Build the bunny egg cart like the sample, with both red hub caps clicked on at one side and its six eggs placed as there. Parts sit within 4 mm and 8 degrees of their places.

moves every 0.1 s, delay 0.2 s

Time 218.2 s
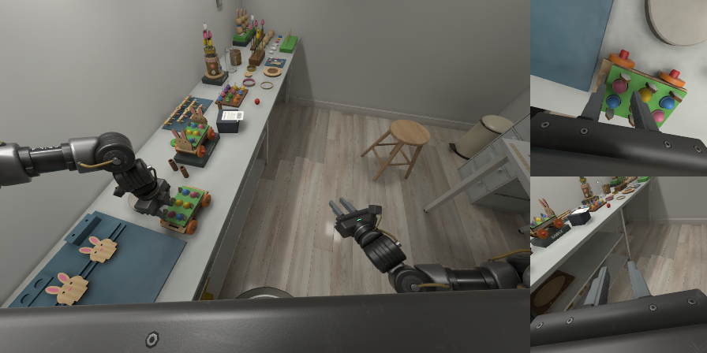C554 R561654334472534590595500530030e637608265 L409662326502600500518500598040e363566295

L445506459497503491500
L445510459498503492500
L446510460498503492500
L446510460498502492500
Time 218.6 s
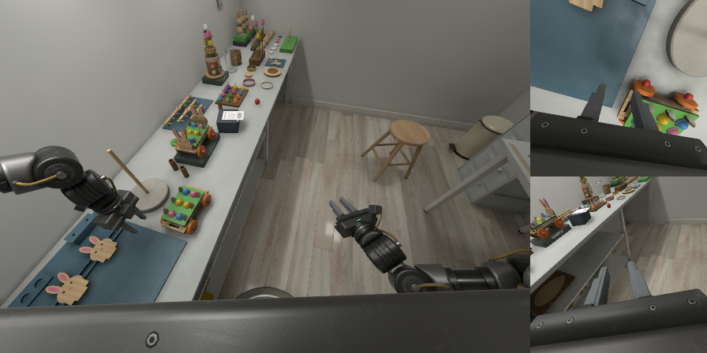C554 R562654334472534590595500530030e638608265 L389663311513599496522501598040e349563272

L445510460498503492500
L445511459498503492500
L445511460498503492500
L445511459497502492500
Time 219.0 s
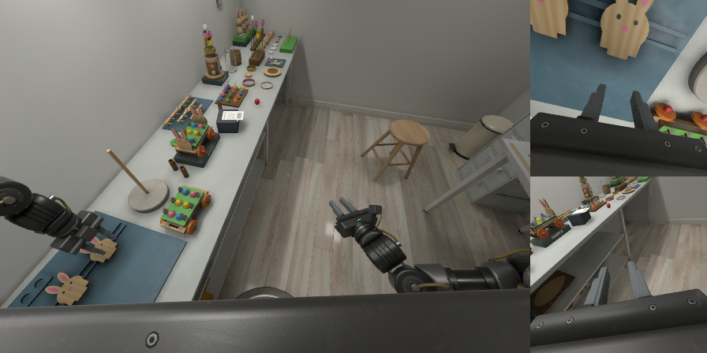C554 R562654334472534590595500530030e638608265 L368667296523597493525501597040e343562253

L446511460498503493500
L447510460498503493500
L453512465498503494500
L465515474498502495500
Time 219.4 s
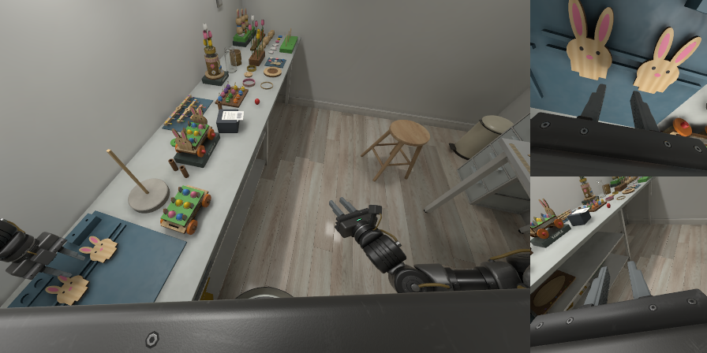C554 R562654334472534590595500530030e638608265 L347671280533594489529501596040e342562246

L480514486
L491508494
L498502499500500500500
hold
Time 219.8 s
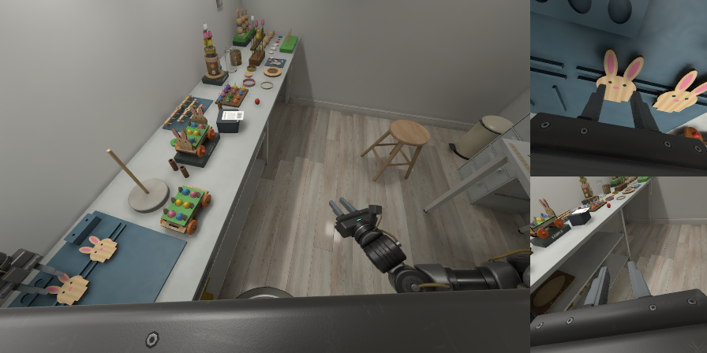C554 R562654334472534590595500530030e638608265 L337676273537592487530501595040e343566249

hold
L500500500500500500536
hold
hold
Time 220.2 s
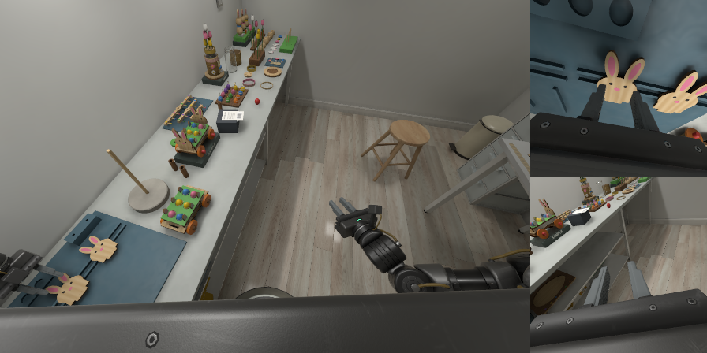C554 R562654334472534590595500530030e638608265 L337676273538592487530501595040e343566250

hold
hold
hold
hold
hold
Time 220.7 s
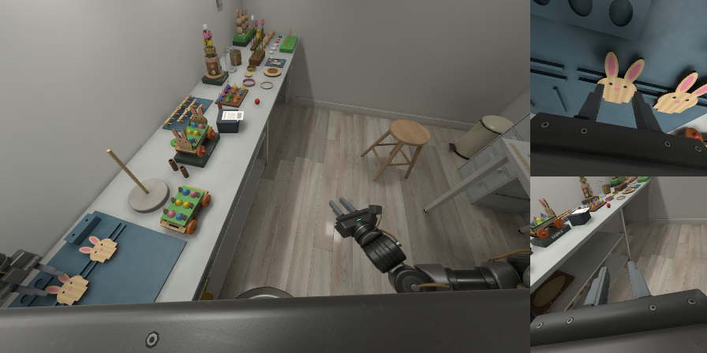C554 R562654334472534590595500530030e638608265 L337676273538592487530501595060e342566250

L500502500
L501512499
L501522499501500501500e502510510
L501526499e504512511
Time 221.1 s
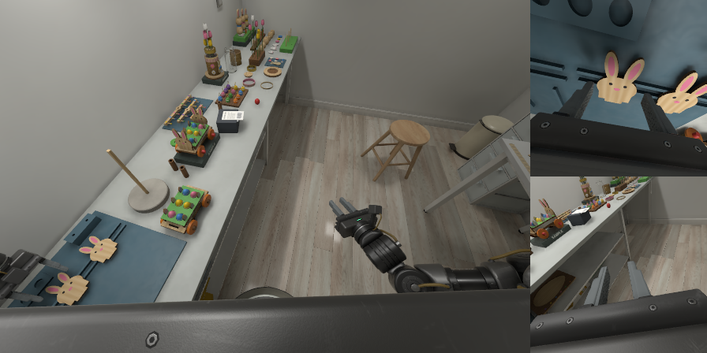C554 R562654334472534590595500530030e638608265 L337677273538592487530501595076e343567251

L499523501
L499514500
hold
hold
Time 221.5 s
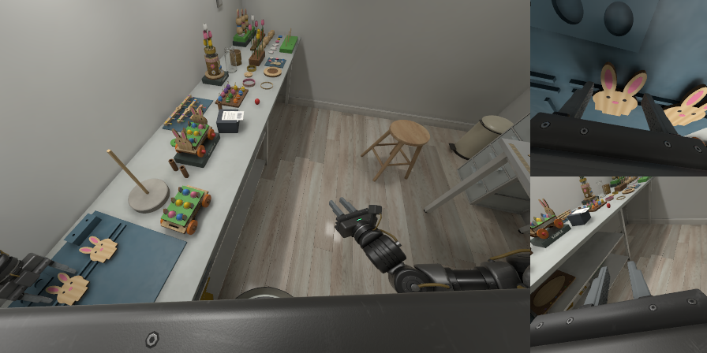C554 R562654334472534590595500530030e638608265 L337686273537592488530500595076e345572255

hold
L501500500500499500460
L500500500500499500460
L500500500500500500460
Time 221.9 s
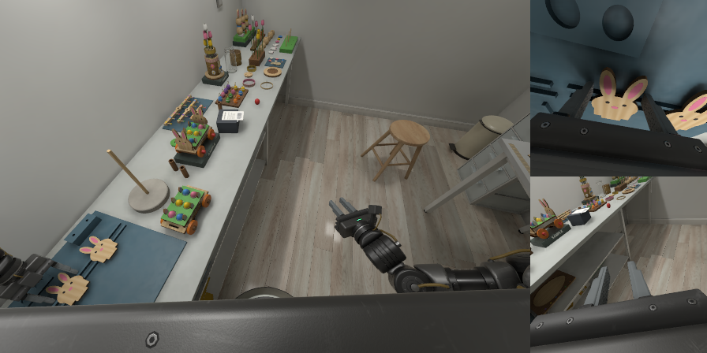C554 R562654334472534590595500530030e638608265 L337687273537592488530500595076e344572254

L500500500500500500460
L500500500500500500490
L500500500500500500490
L500497500500500500490
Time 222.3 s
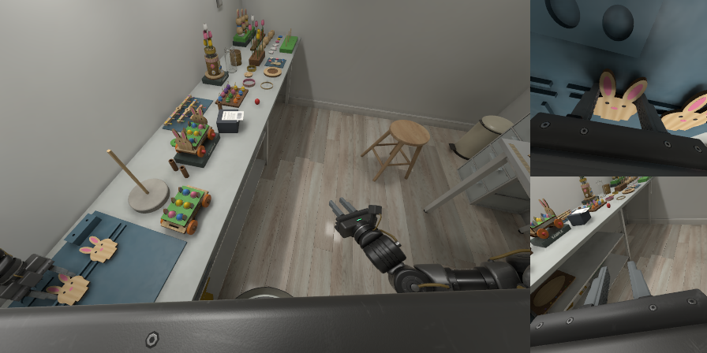C554 R562654334472534590595500530030e638608265 L337687273537592488530500596056e344572254

L502482502501501500500
L506465506502503501500
L519459519506508503500
L534464533509514505500
L544470545512519506500
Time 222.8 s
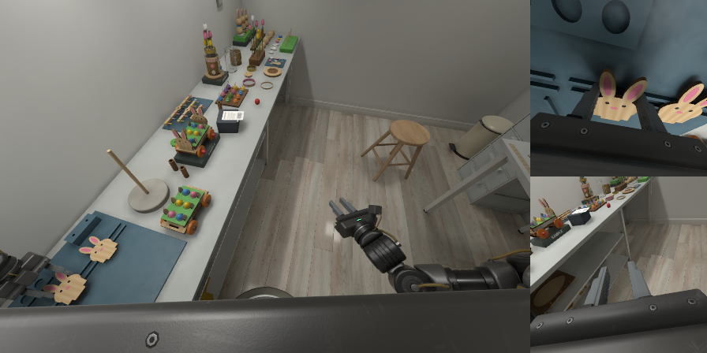C554 R562654334472534590595500530030e638608265 L338678274535593489532499595056e342564248

L546473549513521507500
L546474550514521507500
L547474551515521507500
L548473550515520507500
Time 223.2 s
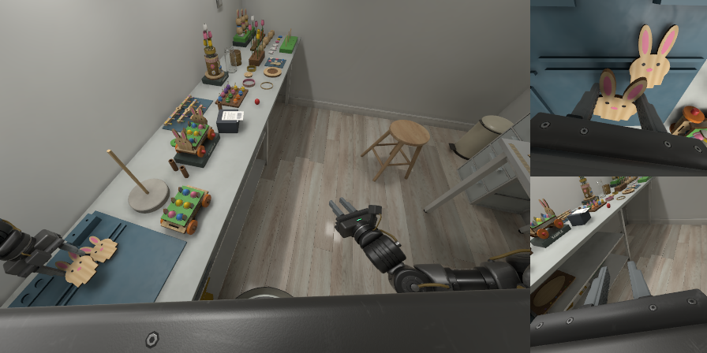C554 R562654334472534590595500530030e638608265 L354667291525597497555488583056e341560246

L548474550514520507500
L548473550514520507500e505496530
L547474550514521507500e508495536
L548473551514521507500
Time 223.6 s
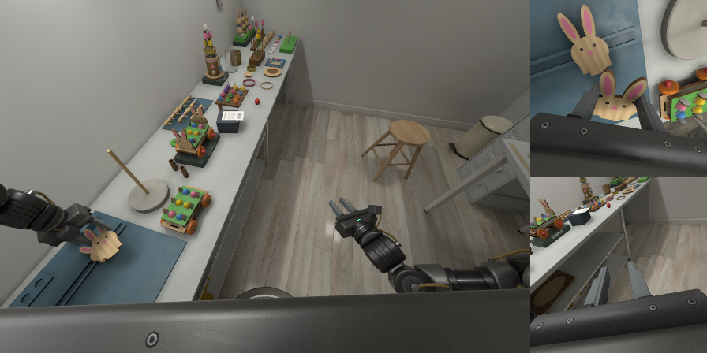C554 R562654335472534590595500530030e638608265 L372657310516598510576481562056e343559255

L548474549514521507500
L549474550514521507500
L550477551515521507500
L550486552515521507500
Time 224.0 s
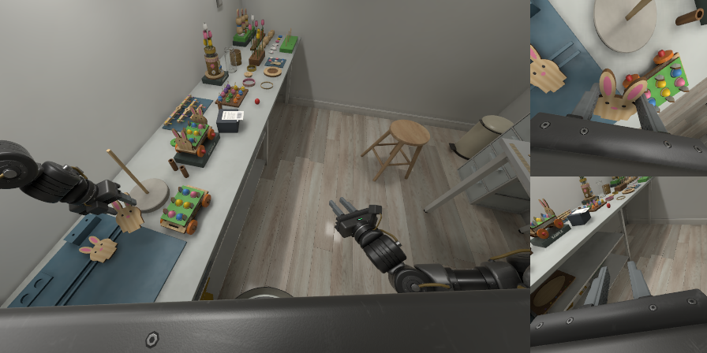C554 R562654334472534590595500530030e638608265 L391646330512596525592480534056e348557271

L552494553515521507500e527502548
L552500553515522508500
L553502553516522508500
L552506552517522508500
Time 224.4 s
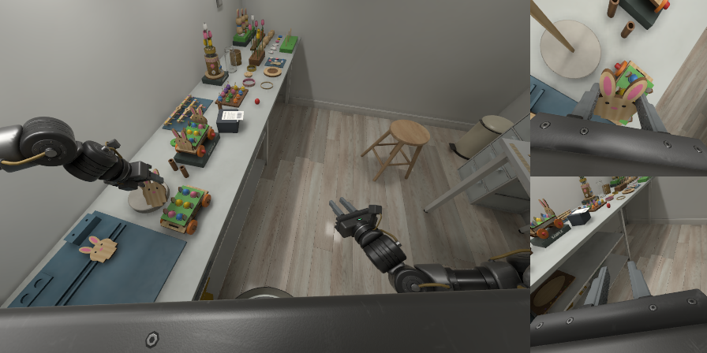C554 R562654334472534590595500530030e638608265 L410641350512591539599486503056e358557289

L548510548518520506500
L534523532520514502500e512531508
L516536514521507498500
L501538500515502497500
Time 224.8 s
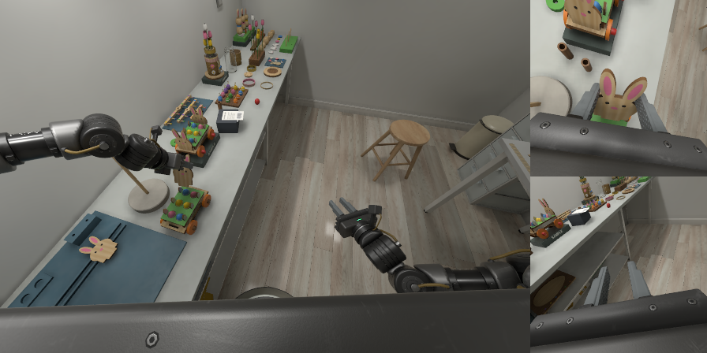C554 R561654334472534590595500530030e638608265 L430644369516582555596499473056e368565301

L495531497508500498500
L496517498
hold
hold
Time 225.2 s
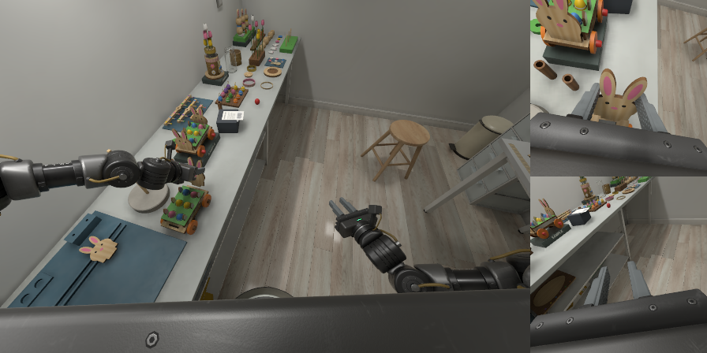C554 R562654335472534590595500530030e639608265 L433657371521571567595501470056e368577296

hold
hold
hold
hold
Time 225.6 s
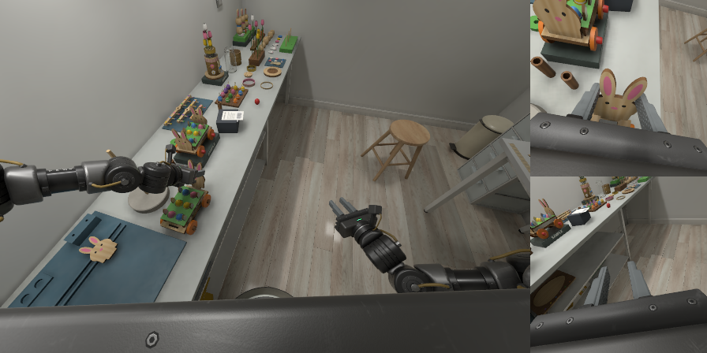C554 R562654334472534590595500530030e638608265 L432658371520571568595501470056e367577296

L500501498
L498501496500500499500
L497502494
L496502494
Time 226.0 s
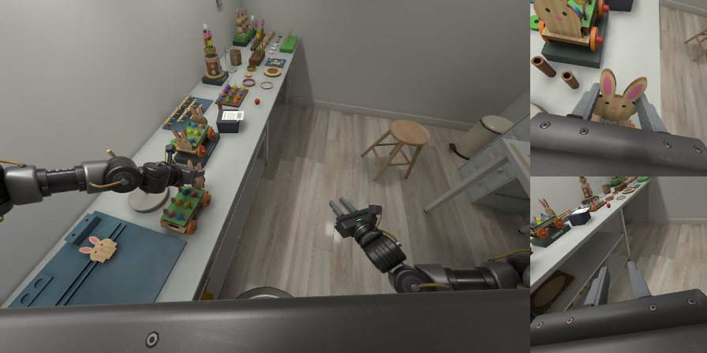C554 R562654334472534590595500530030e638608265 L432658370521571567595501470056e366577295

L497503495
L497503496
L499503499500500499500
L500503501
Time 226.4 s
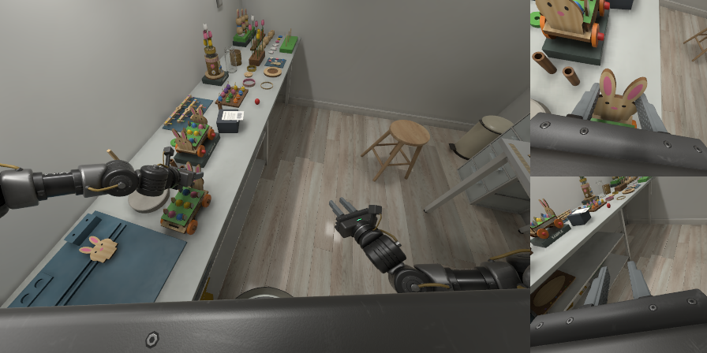C554 R562654334472534590595500530030e638608265 L431659368521571568595500470056e365578294

L501502503
L501502502502500499500
L500500499506500498500
L499500496508500498500
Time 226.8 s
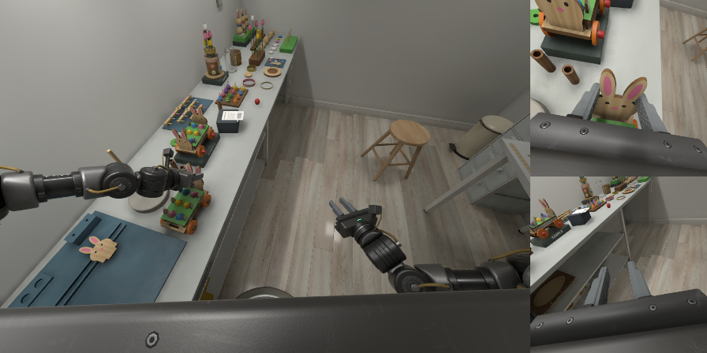C554 R562654334472534590595500530030e638608265 L431660369522570568595499470056e366579294

L498499495509500497500
L498498495509500497500
L498499495509500497500
L499499495508500498500
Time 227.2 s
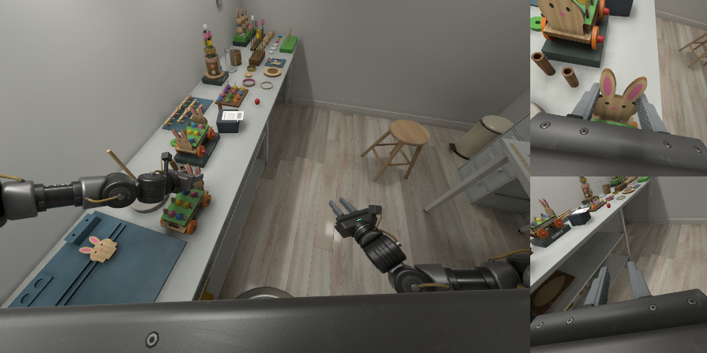C554 R562654334472534590595500530030e638608265 L430660368524563574595499470056e364583289

L499499495508500498500
L499500495507500497500
L498500495507500497500
L498501495507500498500
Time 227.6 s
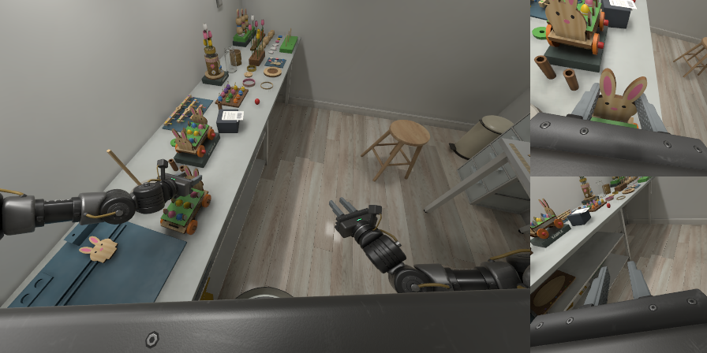C554 R562654334472534590595500530030e638608265 L430659365526554580595500470056e362588285

L498501495507500498500
L499501495506500498500
L499502495506500498500
L498502495505500499500
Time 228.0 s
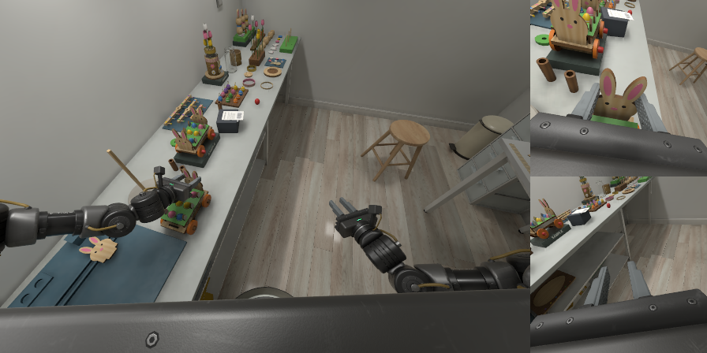C554 R562654334472534590595500530030e638608265 L429660364527545585595499470056e363592282

L498502496504500499500
L499501497
hold
hold
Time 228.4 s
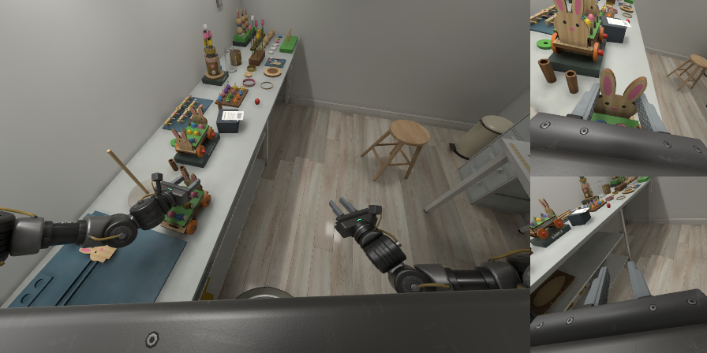C554 R562654334472534590595500530030e638608265 L428660362528539588595499470056e363595280

hold
L500501500499500500520
hold
hold
L500500500500500500500
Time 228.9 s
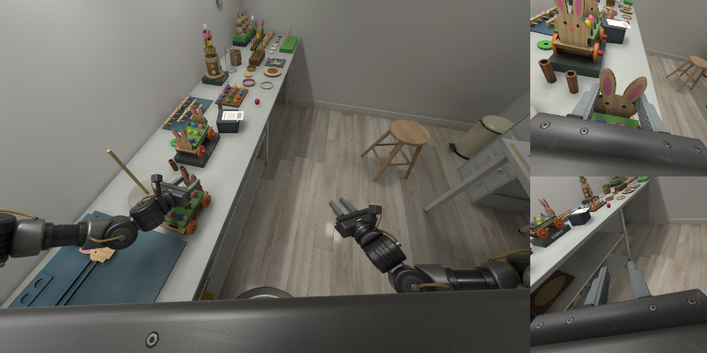C554 R562654334472534590595500530030e638608265 L428660362528539588595500470056e363595280

hold
hold
L499495495e497495500
L496485486
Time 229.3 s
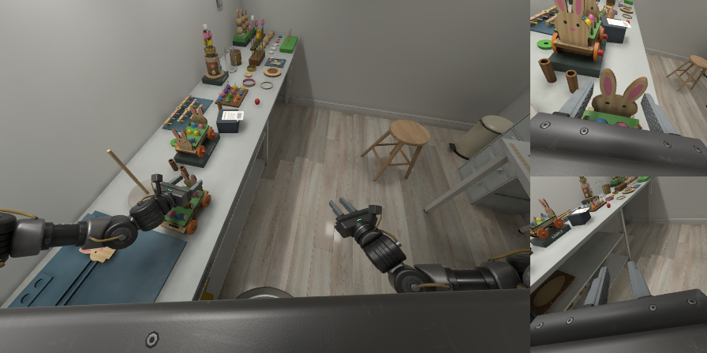C554 R562654334472534590595500530030e638608265 L428660362528539588595500470076e363595280

L490472477498499499500
L481463470494496497500
L470468468488491494500
L458489469479485489500
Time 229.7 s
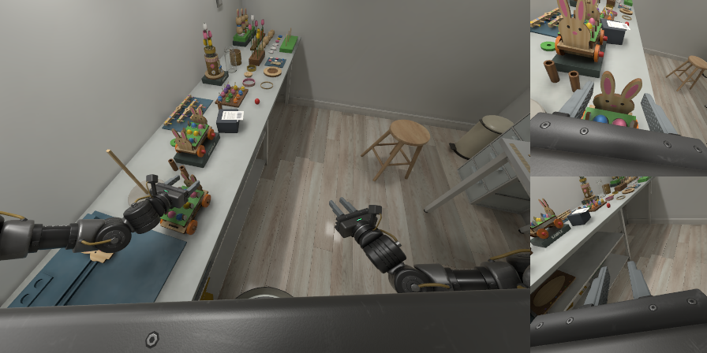C554 R562654334472534590595500530030e638608265 L426653356527541587596498471076e356588274

L449510470472480485500
L444521470469478484500
L443523468468477484500
L443523467467477484500e490470483
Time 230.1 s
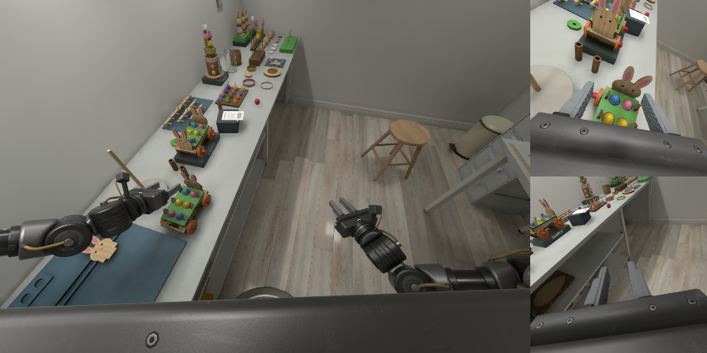C554 R562654334472534590595500530030e638608265 L410650344518561577597478494076e347573263

L443523466467477484500
L445522466467477484500
L445522465466477484500
L446520466466477484500
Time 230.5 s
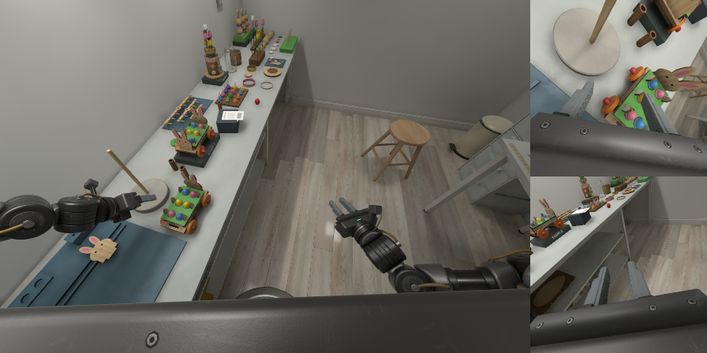C554 R562654334472534590595500530030e638608265 L389659331515584552587464534076e343563256

L446519465466477484500
L448518466467477484500
L449517467468478485500
L454516469470479486500e513512538
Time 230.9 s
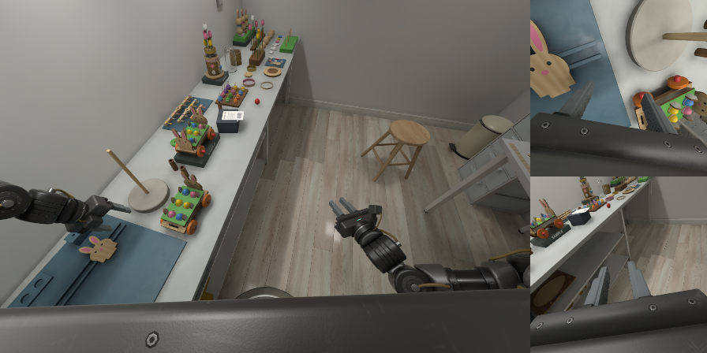C554 R562654334472534590595500530030e638608265 L369666318524595518564471571076e344563258

L459514472473481487500e518517547
L467515479479485490500
L476516486485489493500
L488512493492494497500
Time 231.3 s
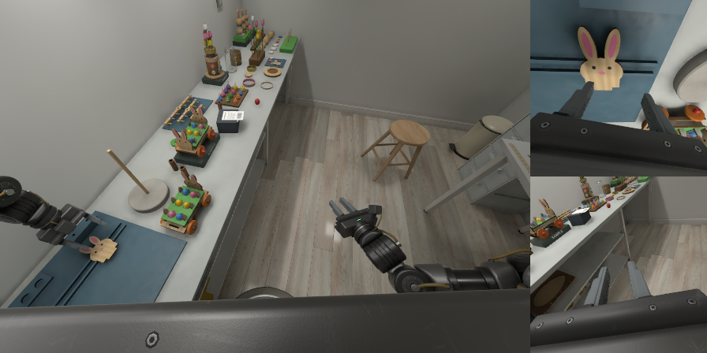C554 R562654334472534590595500530030e638608265 L351673306542590490537493592076e350569273

L495506498496498499500
hold
hold
hold
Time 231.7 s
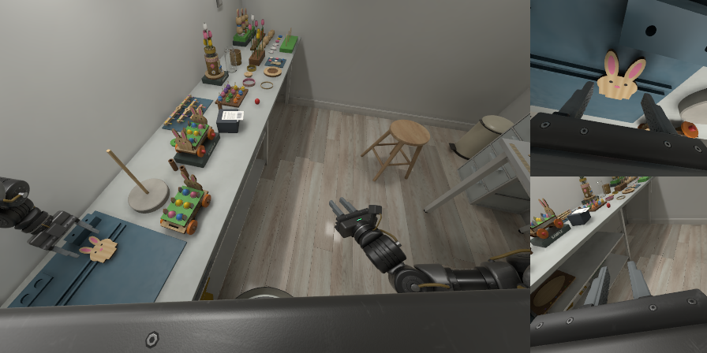C554 R562654334472534590595500530030e638608265 L347676304547587484530501595076e355575280

L500511500501500501500
L500521500
L500526499501500501500
L500522500
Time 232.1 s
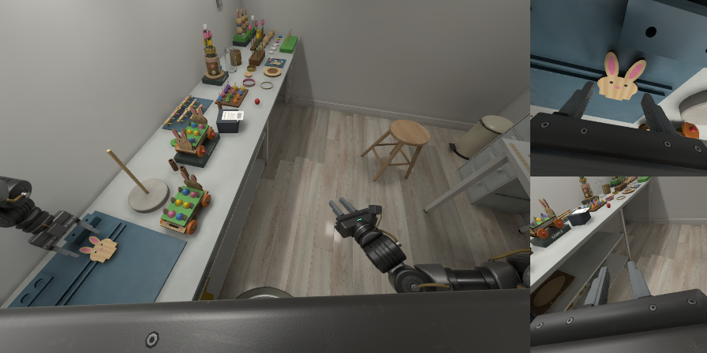C554 R562654334472534590595500530030e638608265 L347679304546587485530501595076e356578280

L500514500
hold
hold
hold
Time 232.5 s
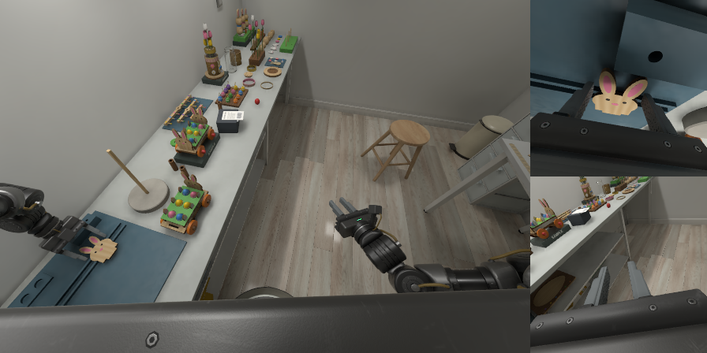C554 R562654334472534590595500530030e638608265 L347686303546588485531500595076e359584282

L500500500500500500460
L500500500500500500460
L500500500500500500460
L500499500500500500460
